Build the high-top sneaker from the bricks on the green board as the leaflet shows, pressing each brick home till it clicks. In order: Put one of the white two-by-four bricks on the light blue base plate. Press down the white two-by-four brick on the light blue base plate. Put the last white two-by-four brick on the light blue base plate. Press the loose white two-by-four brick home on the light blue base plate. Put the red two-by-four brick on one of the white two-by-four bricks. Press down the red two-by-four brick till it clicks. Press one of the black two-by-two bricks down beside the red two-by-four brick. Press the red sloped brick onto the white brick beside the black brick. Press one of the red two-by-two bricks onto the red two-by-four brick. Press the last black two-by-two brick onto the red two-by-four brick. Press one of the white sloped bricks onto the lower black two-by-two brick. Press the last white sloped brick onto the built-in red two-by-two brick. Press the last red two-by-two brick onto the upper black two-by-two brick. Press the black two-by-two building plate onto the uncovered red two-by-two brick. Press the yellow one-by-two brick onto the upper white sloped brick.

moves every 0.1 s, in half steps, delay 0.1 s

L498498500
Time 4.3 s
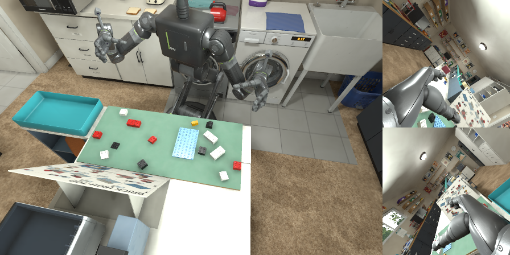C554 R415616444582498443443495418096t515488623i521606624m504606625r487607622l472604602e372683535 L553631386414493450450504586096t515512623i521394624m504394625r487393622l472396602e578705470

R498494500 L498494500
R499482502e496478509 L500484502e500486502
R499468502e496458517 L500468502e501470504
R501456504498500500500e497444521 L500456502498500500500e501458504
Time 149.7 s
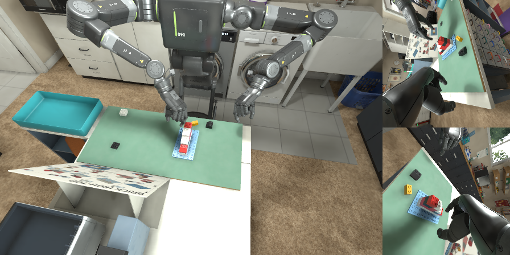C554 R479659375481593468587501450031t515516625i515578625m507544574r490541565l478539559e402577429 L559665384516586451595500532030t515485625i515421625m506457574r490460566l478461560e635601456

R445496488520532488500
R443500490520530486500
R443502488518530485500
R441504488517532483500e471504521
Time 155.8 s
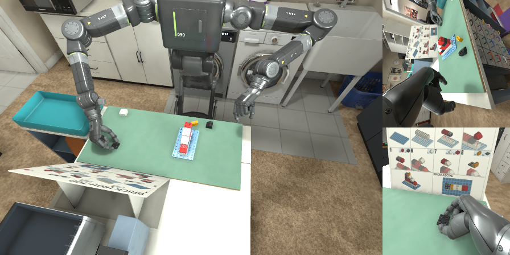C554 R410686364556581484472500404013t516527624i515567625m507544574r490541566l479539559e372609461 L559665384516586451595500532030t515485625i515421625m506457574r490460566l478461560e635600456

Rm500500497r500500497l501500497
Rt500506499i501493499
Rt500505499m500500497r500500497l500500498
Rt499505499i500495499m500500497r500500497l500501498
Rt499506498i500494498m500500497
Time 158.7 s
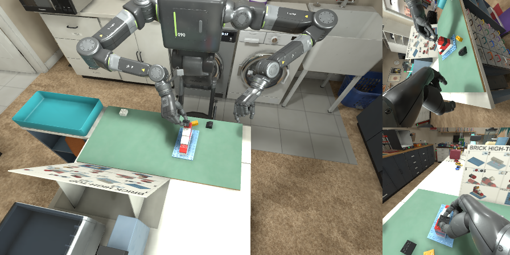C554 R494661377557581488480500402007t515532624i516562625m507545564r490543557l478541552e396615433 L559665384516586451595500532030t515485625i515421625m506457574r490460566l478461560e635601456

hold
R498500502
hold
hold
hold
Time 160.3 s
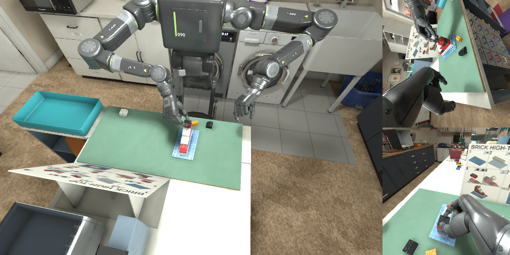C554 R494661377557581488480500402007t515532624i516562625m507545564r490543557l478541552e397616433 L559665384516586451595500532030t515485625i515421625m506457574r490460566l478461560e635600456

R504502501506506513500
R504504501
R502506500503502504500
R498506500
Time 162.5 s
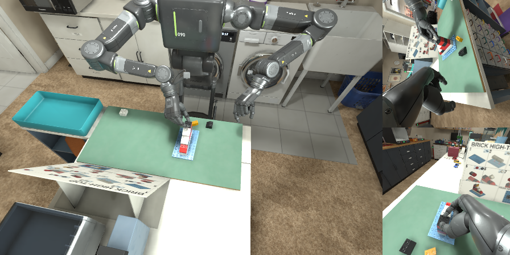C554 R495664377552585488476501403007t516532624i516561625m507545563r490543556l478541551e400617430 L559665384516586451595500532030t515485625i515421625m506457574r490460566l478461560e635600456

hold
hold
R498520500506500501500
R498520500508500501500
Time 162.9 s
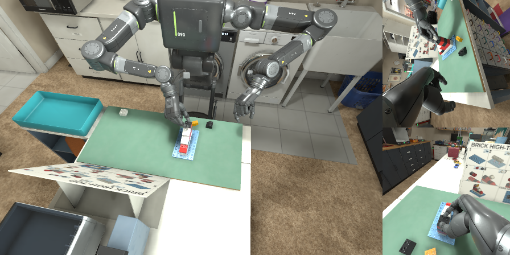C554 R495664377552585488476501403007t516532624i516561625m507545563r490543556l478541551e400617430 L559665384516586451595500532030t515485625i515421625m506457574r490460566l478461560e635600456

hold
hold
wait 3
R500510502t501518494i502485494r500500501 L492500499
R498504502t500499500i500503500m499499504r500499502l500499501 L486500501
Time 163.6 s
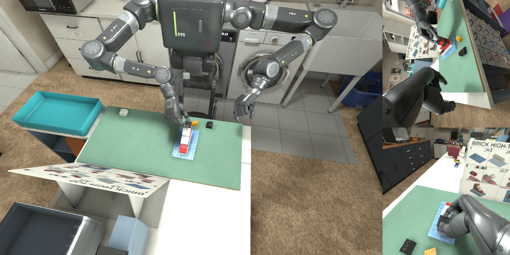C554 R495664377552585489476502403007t516531624i516561625m507545563r490543556l478541551e400616430 L559665384516586451595500532030t515485625i515421625m506457574r490460566l478461560e635601456

R498502502504500499500t499476502i499525502m499497506r500499505l501498505 L488498500
R498502502t500468501i499533501m499499506r500498505l501498508 L490498502
Rt499465499i499533500m500500504 L475500507
Rt500483498i500516498m500501506r500500502 L455504508
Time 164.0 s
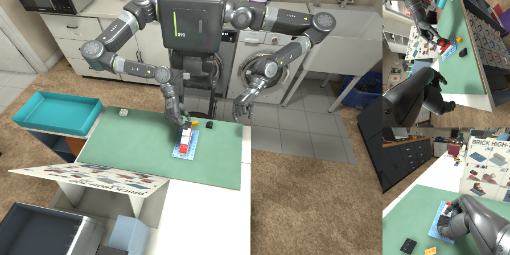C554 R495665377552585491476504403042t515508626i515587626m506543569r490542561l479539557e400616430 L557665384516586451595500532030t515485625i515421625m506457574r490460566l478461560e635606455

R498496500t500495499i500503499r500500502 L435506512
R498492500t500502500l500500501e501488496 L421510514
R496488501r500500502 L406510517
R494482503r500500502 L396512519
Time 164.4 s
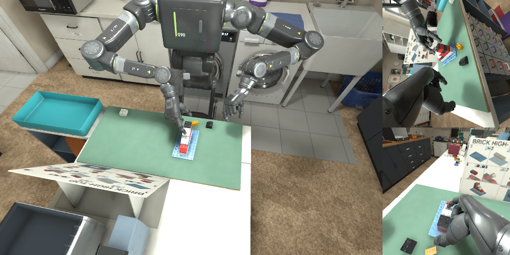C554 R495664377552585491476504403056t515498624i515595625m506544574r490541563l479539559e400615430 L543667387516586451595500532030t515485625i515421625m506457574r490460566l478461560e625632449

R481474509 L392512520
R469470518r500499501 L392514520
R448472528r500499501 L398514521
R431478535 L406516519
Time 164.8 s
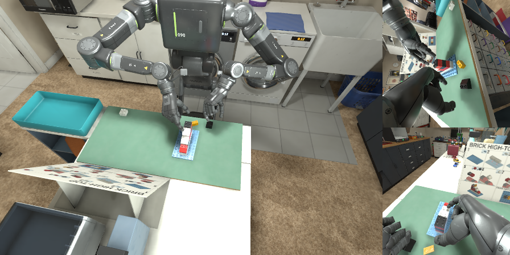C554 R490659380552585491476504403055t515499624i515594625m506544574r490541565l479539560e394612434 L520671391516586451595500532030t515485625i515421625m506457574r490460566l478461560e604653440

R422488541e434480561 L422516518
R422496541 L436514516
R432504537 L457514510
R445512530 L473514507500500500500
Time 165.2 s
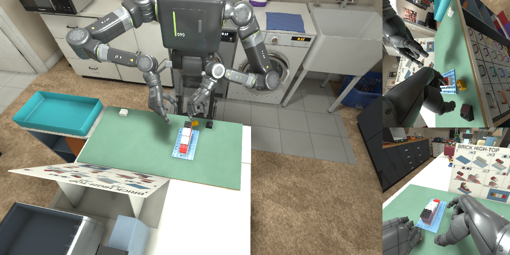C554 R474657387552585490476504403055t515499624i515594625m506544574r490540566l479539560e381609447 L505674394516586451595500532030t515485625i515421625m506457574r490460566l478461560e590661437

R463514521 L489510504
R478514512 L496506503
R489510506 L500502500
R496506503
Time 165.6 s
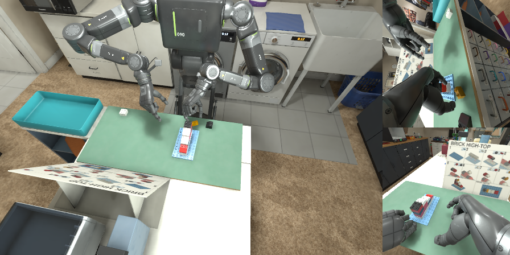C554 R467660391552585491476504403055t515499624i515594625m506544574r490540566l479539560e376610454 L502676394517586451595500532030t515485625i515421625m506457574r490460566l478461560e588662437

hold
hold
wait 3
R504498499 L504500501
hold
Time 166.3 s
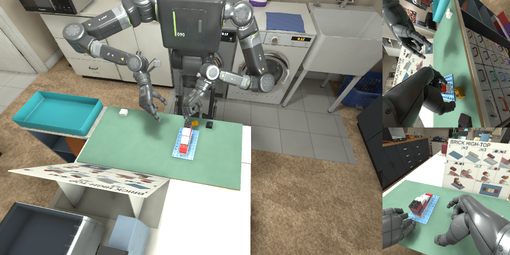C554 R467661391552585491476504403055t515499624i515594625m506544574r490540566l479539560e376610454 L502676394517586451595500532030t515485625i515421625m506457574r490460566l478461560e588662438

hold
hold
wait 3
L502510500t500497500i501503500
L504522499t500492499i501508499m500500499r500500499l501500499
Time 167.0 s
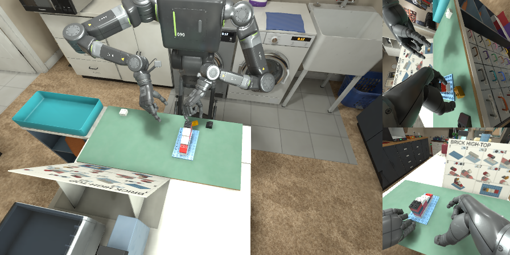C554 R467661391552585491476504403055t515499624i515594625m506544574r490540566l479539560e377610454 L502676394517586451595500532030t515485625i515421625m506457574r490460566l478461560e589662438

L504530499500502500500t500497500i500503500m501500500r500500501l501500500
L502530500t500492499i500508499m500500498r500500499l501500499
L502524500t500503500i500498500m500500501r500500501l500500501
L500516500
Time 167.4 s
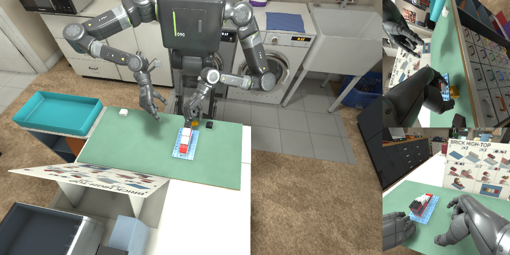C554 R467661391552585491476504403055t515499624i515594625m506544574r490540566l479539560e377610454 L503683394516586451595500531020t515478624i515428625m506457573r490460566l479461559e591663441

hold
L500502502
hold
hold
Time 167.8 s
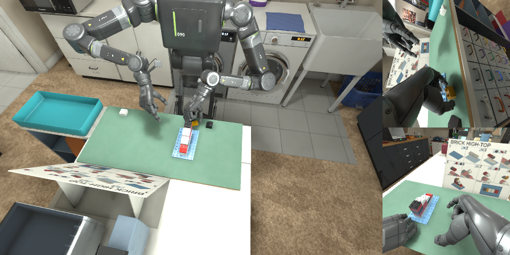C554 R467661391552585491476504403055t515499624i515594625m506544574r490540566l479539560e377610454 L503684394516586451595500531026t515482624i516425625m506457575r490460566l479461560e591663441

hold
Lt500495500i500504500
hold
L500500500
Lt500496500i500503500
Lt500497500i499503500
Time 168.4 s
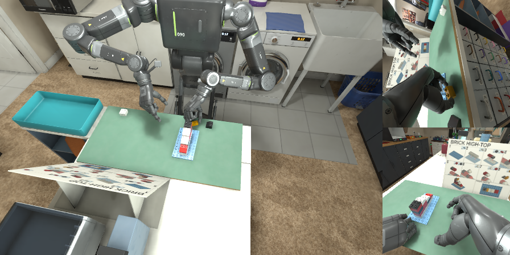C554 R467661391552585491476504403055t515499624i515594625m506544574r490540566l479539560e377610454 L503685394516586451595500531019t515477624i516429625m506457575r490460566l479461560e591663441

Lt500497500i499503500
Lt500497500i500503500
Lt500496500i500504500
Lt500498500i500502500
Lt500492498i501508498m500500498r500500498l500500498
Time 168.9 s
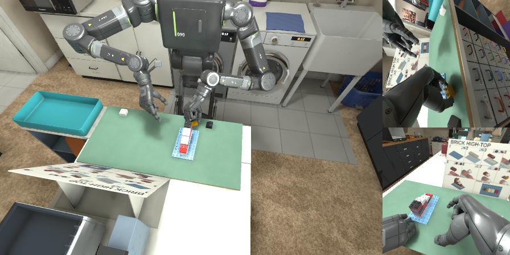C554 R467661391552585491476504403055t515499624i515594625m506544574r490540566l479539560e377610454 L503685394516586451595500531016t515475625i515431625m506457574r490460566l479461560e591663441

Lt501487496i502514496m500500497r500500497
Lt501485496i502515496m500500497l501500497
Lt501485496m500500497r500500497l501499497
Lm500500497r500500497
Lm500500497l500500498
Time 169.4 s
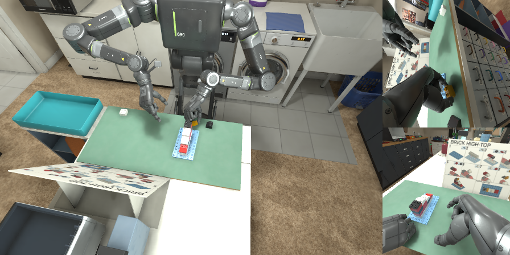C554 R467661391552585491476504403055t515499624i515594625m506544574r490540566l479539560e377610454 L503685394516586451595500531014t515473624i516432625m506457570r490460562l479460556e591663441

Lm500500497r500500497l500500498
hold
Lm500500497r500500497l500499498
L502494500
L502488500t502485496m500500497r500499498l500499498
L502478500
